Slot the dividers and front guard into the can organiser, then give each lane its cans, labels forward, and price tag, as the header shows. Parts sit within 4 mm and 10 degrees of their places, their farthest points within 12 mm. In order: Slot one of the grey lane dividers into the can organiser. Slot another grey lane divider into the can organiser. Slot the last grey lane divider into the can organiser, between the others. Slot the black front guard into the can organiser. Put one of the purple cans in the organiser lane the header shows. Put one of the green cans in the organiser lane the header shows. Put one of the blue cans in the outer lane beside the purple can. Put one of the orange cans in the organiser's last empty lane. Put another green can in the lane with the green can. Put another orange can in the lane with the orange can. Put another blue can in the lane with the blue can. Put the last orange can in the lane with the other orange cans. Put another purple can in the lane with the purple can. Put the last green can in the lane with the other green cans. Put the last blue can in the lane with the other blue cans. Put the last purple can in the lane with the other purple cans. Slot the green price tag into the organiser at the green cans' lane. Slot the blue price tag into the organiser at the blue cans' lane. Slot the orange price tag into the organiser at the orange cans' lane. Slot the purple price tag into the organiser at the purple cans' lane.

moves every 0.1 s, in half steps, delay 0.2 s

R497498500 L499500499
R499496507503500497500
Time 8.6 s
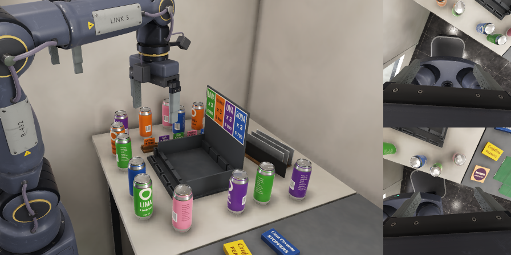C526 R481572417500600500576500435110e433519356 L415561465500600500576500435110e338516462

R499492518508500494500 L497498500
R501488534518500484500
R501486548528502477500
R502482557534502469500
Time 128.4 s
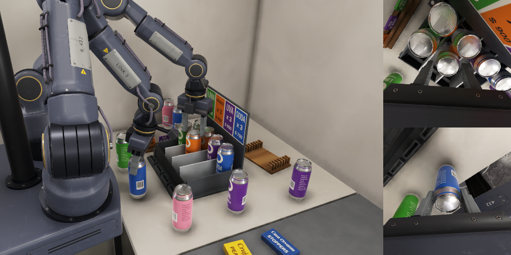C526 R463630448479598503485500401052e431510434 L506621494500600500588500453055e442518496

R578430505500468500500e535484486 L427488569486542509500
R591436506501462499500e547490497 L417498576485554513500
R592440510501460499500e552494503 L415502579485560519500
R592436513500456500500e555496503 L413504580486562520500
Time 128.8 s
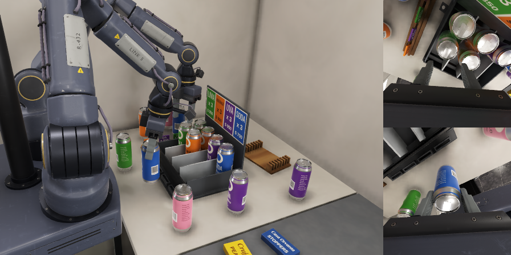C526 R476616449479598499503500400052e434506428 L494615505494600493574500433055e433515504

R591434517500454500500e555500503 L412504582488564522500
R587434521500454500500e554504504 L412504585489564523500
R581434527501458499500e551506507 L415504582492560523500
R579432533501460499500e551510510 L416504580496554521500
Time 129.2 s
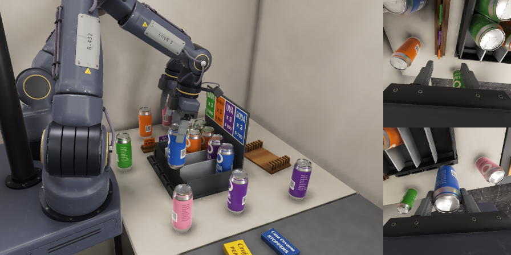C526 R495604452480598493534500406052e445505428 L477616522476597490538500408055e426518515

R577430534501464499500e553514514 L420502579499546518500
R566444532500472500500e547518517 L434502564500534514500
R555462527500480500500e543520519 L452502548500522508500
R536488517500488500500e533518517 L472500526500512506500
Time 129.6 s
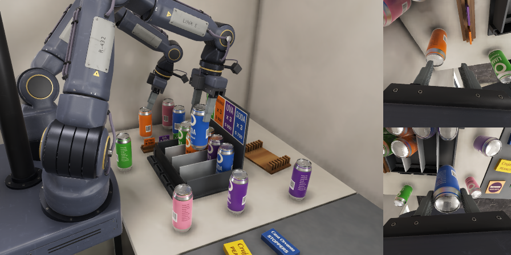C526 R511590459483598488558500419052e455506430 L461617539461592499504500400055e422520520

R519510507e519514515 L488498510
R504516501503498500500
hold
R499500499
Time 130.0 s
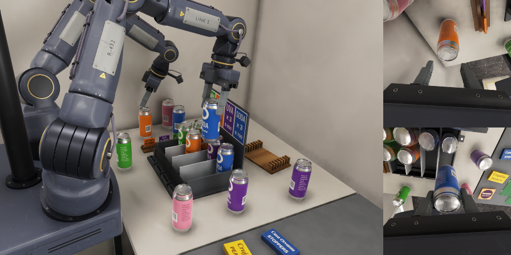C526 R518589462484598486564500423052e461509433 L456618544458591502496500400055e419520522

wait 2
R500510497 L501512499500500500518
R500528497497500500500 L501528499
R501552499 L501550499
R500572500 L500562497
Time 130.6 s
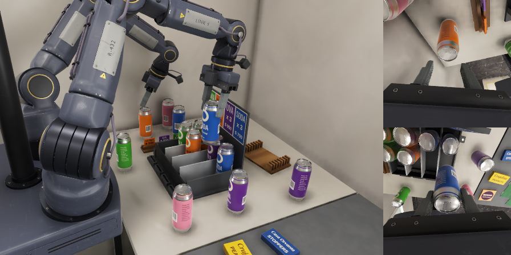C526 R518590462484598487564500424052e461510433 L456618544458591502496500400055e420520522

R501584499e517532532 L499556499501500499500
R501590499e519536535 L499540499
R506584500e524538533 L499520499
R507574501e525538529
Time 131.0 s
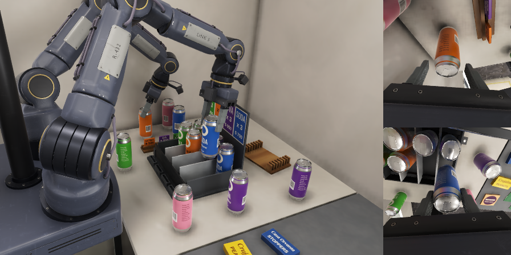C526 R518604463484598486564500424052e464514438 L456630544458591502496500400073e424525524

R507562501e523534525
R503552500e519530521
R501544499e516524515
R499534499e513522512
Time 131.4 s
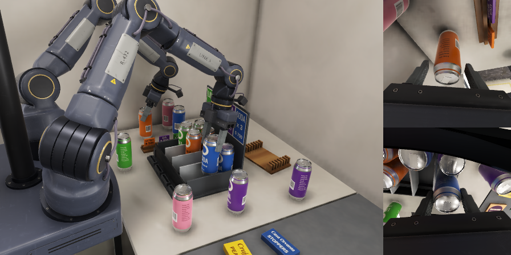C526 R520621463484598486564500424052e468522444 L456632545458591502496500400073e425527525

R500524497e510516510
R500516497e507512507
Re504506504
R499500499
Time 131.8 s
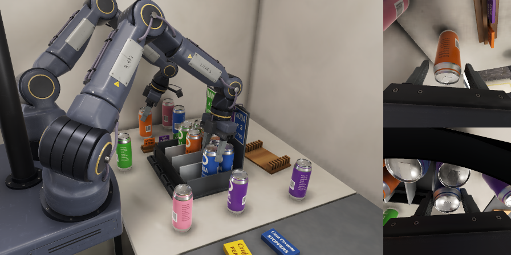C526 R520629463484598486564500424052e470526447 L456632544458591502496500400073e425527525

hold
hold
R499500499501500501521 L500498497500500500474
hold
hold
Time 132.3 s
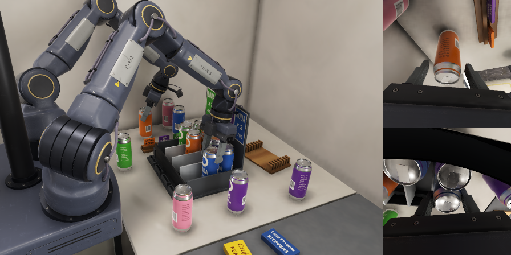C526 R520630463484598486564499424052e471526447 L456632544458591502496500400073e425526525

L499498499
hold
hold
hold
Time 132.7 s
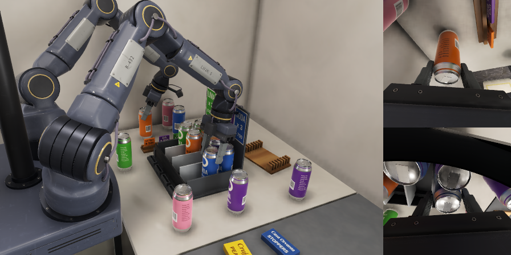C526 R520630463484598486564500423065e471526447 L456632544458591502496500400052e425527525

L497498497500500500494
R500492497 L497490497
R500478497 L500478497500498500500
R500458497 L505458489500494500500
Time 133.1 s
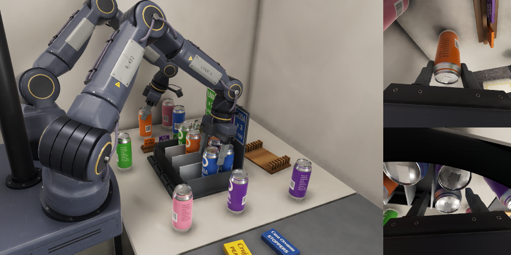C526 R520630464483598486564500424073e471526447 L456632544458591502496500400052e425526525

R498440496 L515436473500490500500
R504436490 L526422455500484500500
R509448481501500499500 L536422438500478500500
R520464467504500496500e497478480 L542426427501474501500
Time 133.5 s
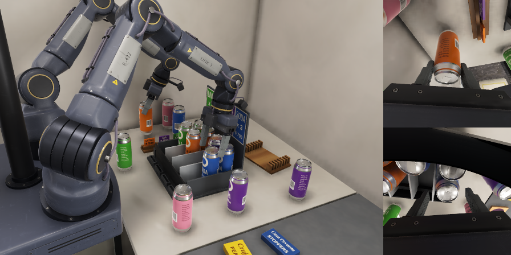C526 R520621463484598486564500424073e470522444 L458623541458591499501500400052e423523523

R532480448507500493500 L544432421501470501500
R543492431508500488500 L546436419500468500500
R553506418512500484500 L547438421500468500500
R555514415515500484500 L548438417500466500500
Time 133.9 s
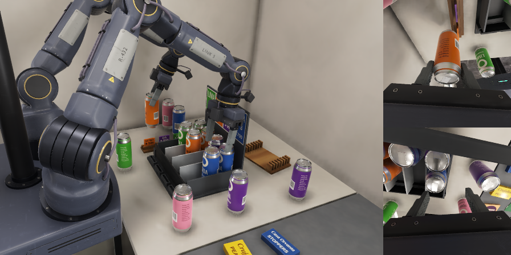C526 R525615456487599490564500424073e469517439 L466609527458591492520501402052e424517516

R553518418512500487500e536486459 L548440414500466500500
R542514435508500488500e530494471 L550444415499466499500
R530510454505500491500e523498481 L551448414499468499500
R515504476 L550454415500472500500
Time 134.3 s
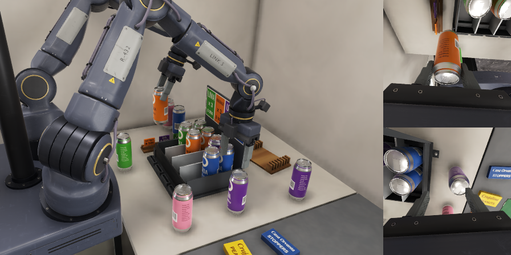C526 R536618439497600498565501424073e475512430 L476597510462591482543501410052e426514510

R505502489 L550456415500474500500
L544466424500478500500
L536480438500484500500
L521500460500492500500
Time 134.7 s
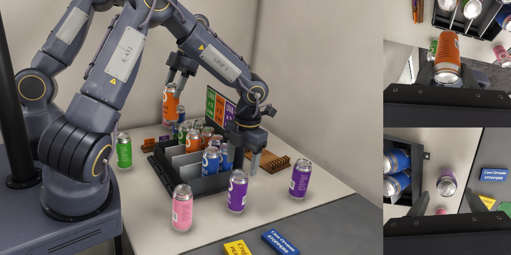C526 R539619435500600500565500424073e478511427 L487587492466591475560500420052e430513504

L511516480499496499500
L501520493
hold
L497500500500500500500
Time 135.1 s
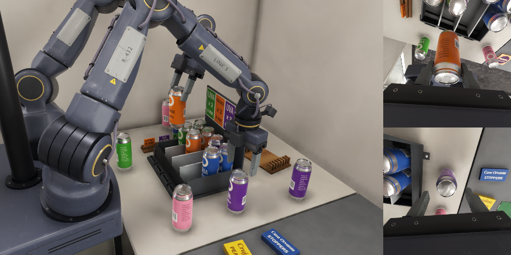C526 R539619435500600500565500424073e478511427 L491589485468591473565500424052e434514500

hold
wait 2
R497512500500498500500 L497510500
R497526500 L497528500
R499546499500498500500 L497554500e516520512
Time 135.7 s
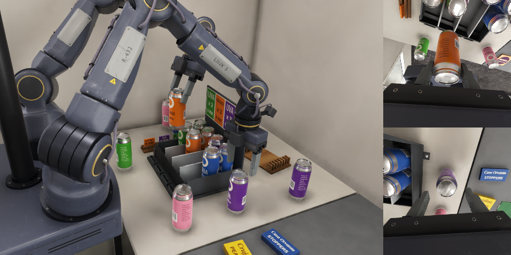C526 R539619435500600500565500424073e478511427 L491590485468591473565500424052e435514501

R499556499 L499572499e522526515
R499552499 L500586500
R497538500 L501590501
R497518500 L504582501
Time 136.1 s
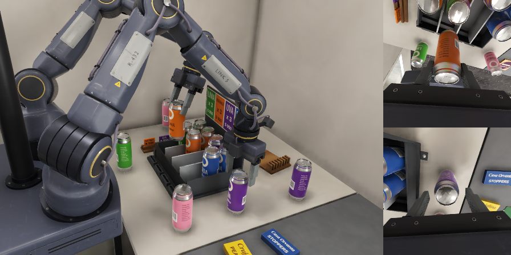C526 R539629435499600500566500424073e482515429 L491602485468591473565500424052e437517503

L506574503
L507560504
L503554503
L500542500
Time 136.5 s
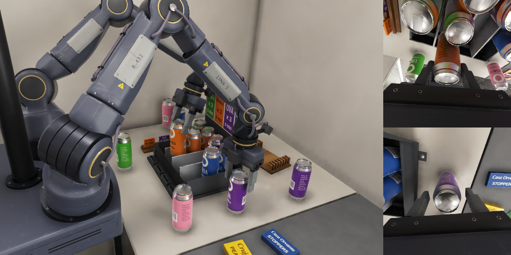C526 R539633435500600500566500425073e484518430 L493619486468591473565500424052e443524504

L497536500
L497526500
L500516500
L499506499
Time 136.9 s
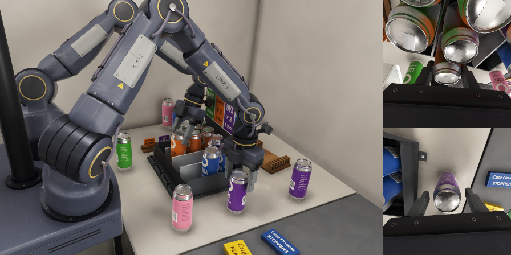C526 R539632435500600500566500424073e484517430 L493628486468591473565500424052e447529505

hold
hold
R499500499500500500474 L497500500500500500521
hold
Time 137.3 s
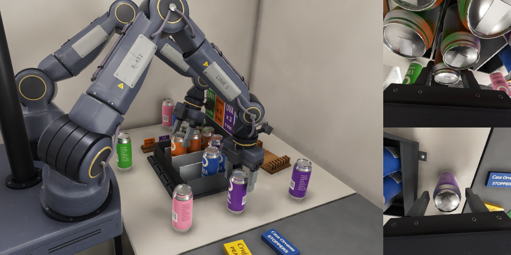C526 R539632435500600500566500424073e484517430 L493630486468591473565500424052e448530505

hold
hold
hold
L499500499
hold
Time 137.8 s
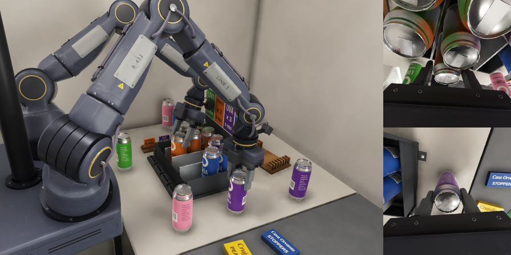C526 R539633435500600500566500424052e485518430 L493630486468591473565500424063e448531505

R497498500501500499494
R497490500 L499490499
R497476500 L499474499
R497452500500498500500 L497450500501504499500
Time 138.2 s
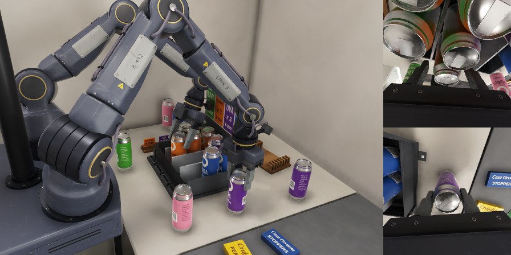C526 R539633435500600500566500424052e484517430 L493630486468591473565500424073e448531505

R496428502500494500500 L494426500503510497500
R493406507500490500500e457466481 L486416500504526496500
R489398514500488500500 L472424501504544493500
R482394525500486500500 L456442503505560489500
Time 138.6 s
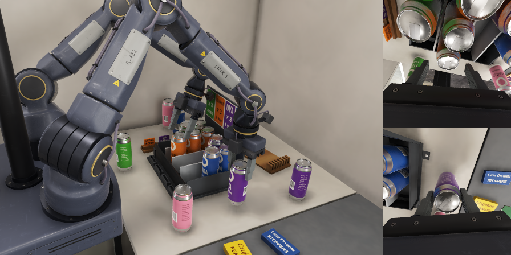C526 R539622435500600501567500426052e480513427 L493619487468591475561500421073e445526504

R475400532499484499500 L445462503507566487500
R470408540499484499500 L441480502505568486500
R466422548500484500500 L441494502504568487500
R462438555500486500500e463490501 L443500502501568487500
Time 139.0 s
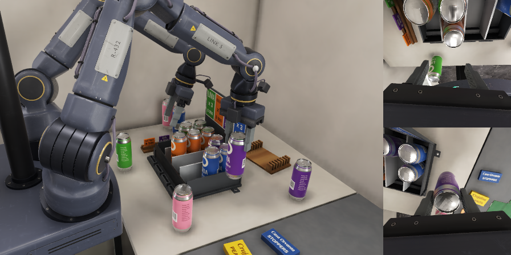C526 R535602441500600500575500434052e470506422 L484608487469595493523500403073e436516502

R458450562500486500500e463496510 L446504502498568487500
R451456572500484500500e465500514 L446504502497568486500
R444464579500484500500e469502515 L448506500495566487500
R442470585501484499500e469506521 L448508497494568486500
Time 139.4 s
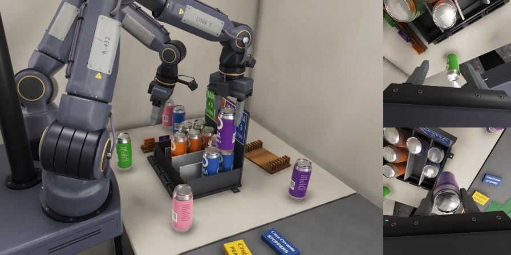C526 R527589452500600500581500442052e461503421 L473609488478597506475500403073e424509502

R440476587501486499500e471510528 L446510496493568487500
R446488578501488501500e477514530 L442512495491568489500
R457506561501490501500 L440514493490568490500
R471524539 L439518492488566492500
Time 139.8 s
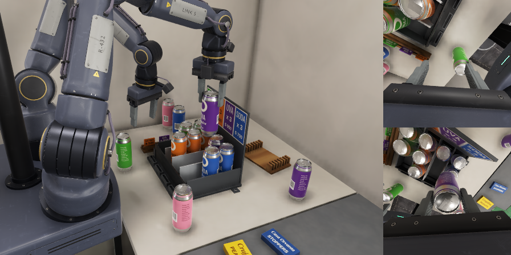C526 R516584470501600500587499451052e455504425 L462611487491599509433501426073e412504504

R486530517 L437522491489562495500
R497524503500500500500 L445526492490552496500
R500510497 L462528494491538497500
R500502497 L479522496496522499500
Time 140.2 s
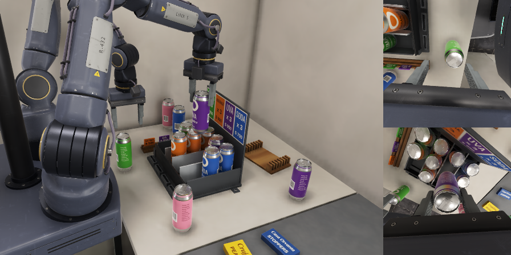C526 R511589477500600500589500454052e453506430 L450615486499600503407500463073e399502505

hold
L497502497500502500500
hold
hold
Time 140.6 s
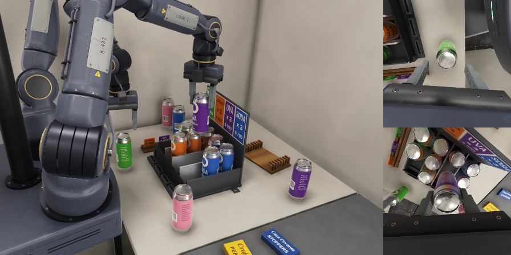C526 R511590477500600500589500454052e453507431 L446619486501600500403501477073e397502507

R500510497 L500510497500502500500
R500526497500498500500 L500526497
R500552497 L500546497499502501500e552524527
R500570497 L500558497e563528526
R501586499 L500554497e560526521
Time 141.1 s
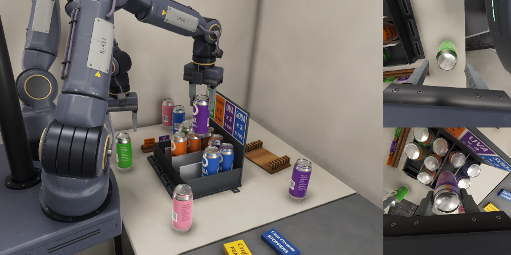C526 R511593477500600500589500454052e453507432 L446621486501600500403501478073e399503508

R504590498 L498538496e544518509
R506582500 L497518497e521510504
R507574501 Le507504501
R507562501
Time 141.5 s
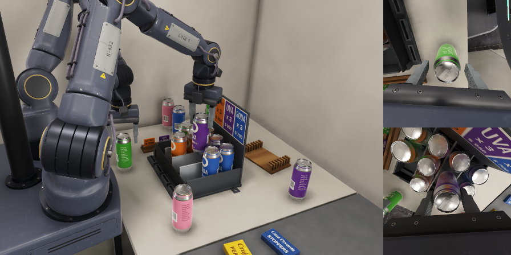C526 R512610478500600500589500455052e456512438 L446632486500600499402500478073e410508512

R503552500
R501544499
R499536499
R499524499
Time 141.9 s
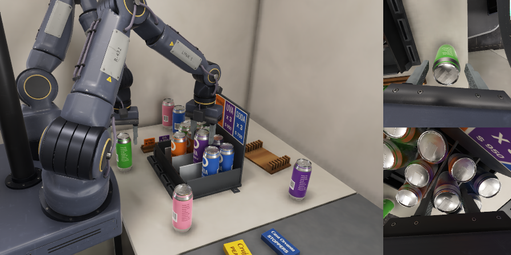C526 R513624478500600500589500455052e461518443 L446633486500600500402500478073e411509512

R499514499
R499506499
hold
hold
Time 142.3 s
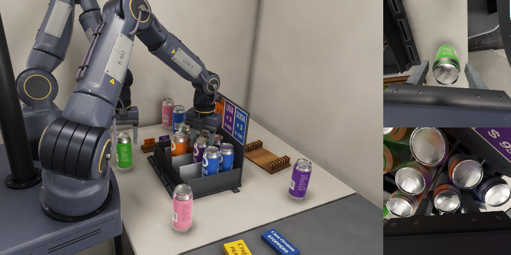C526 R513630478500600500589500455052e463521445 L446632486500600500402500478073e411509512

R500500497500500500510 L499498499500500500474
R500500497500500500508
hold
L501500499
hold
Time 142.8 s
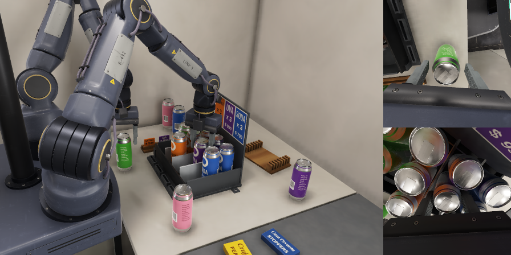C526 R513630478500600500589500455058e463521446 L446632486500600499402500478073e411508512

hold
hold
hold
R499490499 L499492499501500499494
R499476499 L500478497501496499500
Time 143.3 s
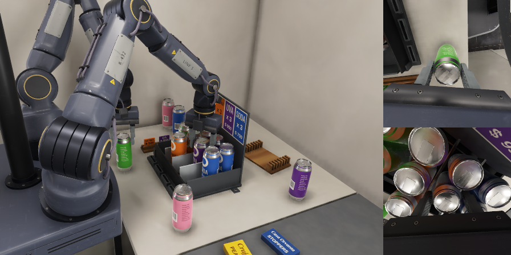C526 R513630478500600500589500455060e463521446 L446632486500600499402500478052e411509512

R500454497e484482488 L506458500500484500500
R500438494500496500500e482476481 L514444502500466500500
R508436480500486500500e495470470 L526436508500448500500
R523448455499472501500 L533440509500438500500
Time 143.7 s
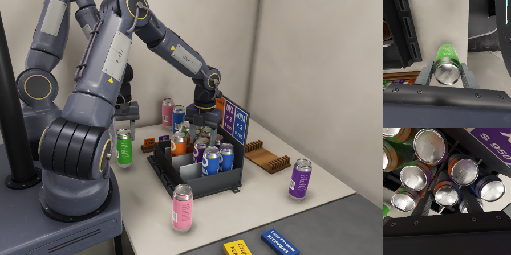C526 R514624478500600500589500455060e461519444 L447627486500600500404500471052e407507511

R539468430496458502500 L537446510500434500500
R551486414494444500500 L536452512501434499500
R553498409494438500500 L533456512503436500500
R550500412494434500500e547486456 L533458512500436500500
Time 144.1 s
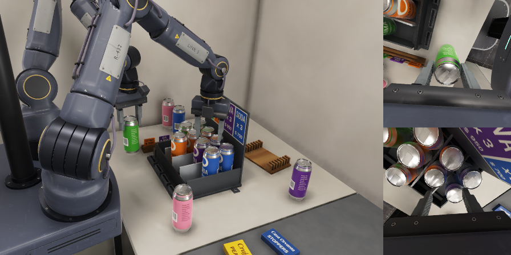C526 R519615468500600498597500476060e463512436 L453616488500600500426500433052e400503507

R550502421493432499500e543490461 L534462510500434500500
R553502432493432499500e541496465 L530464512500434500500
R561502442494432497500e546502469 L531464510501434499500
R568502454496434496500 L530464512501436499500
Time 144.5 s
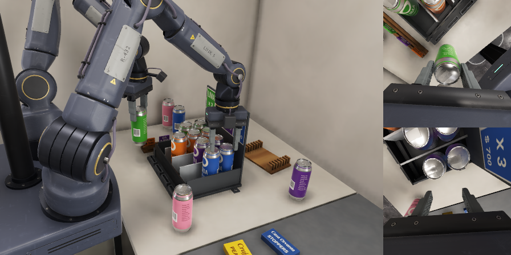C526 R530616452502600494597500523060e473509427 L460608491500600500464500407052e399501504

R573502467494432495500 L531462510500436500500
R577502477494432495500 L530462512500434500500
R579502489496432496500 L531462510500434500500
R582502498497432494500 L531460510501434499500
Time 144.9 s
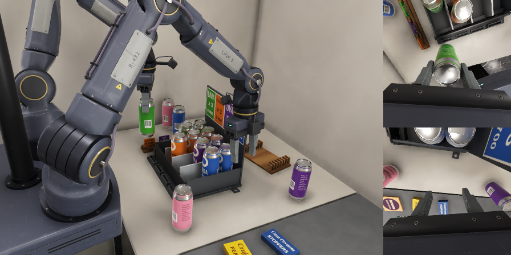C526 R544616443507599492576499565060e482510420 L467601493500600500509500400052e400501502

R584502505497432494500 L533460512500434500500
R584502510498434493500e551536493 L534458513500436500500
R590502519498434493500 L539458514500436500500
R594502526500432492500 L543458516501438499500
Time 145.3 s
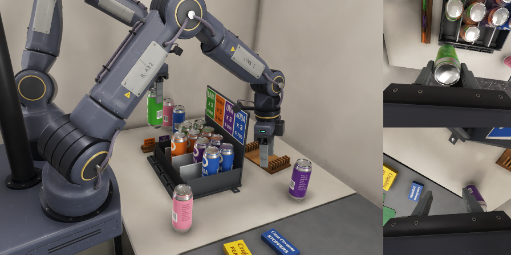C526 R561617443514599495537500593060e493515416 L474593496500600500553500416052e403500500

R594502531501436493500 L541470514501446499500
R592502534500444494500 L537484513501458499500
R577502532500456494500 L526504511500472500500
R554500524501470496500 L511520505499484499500
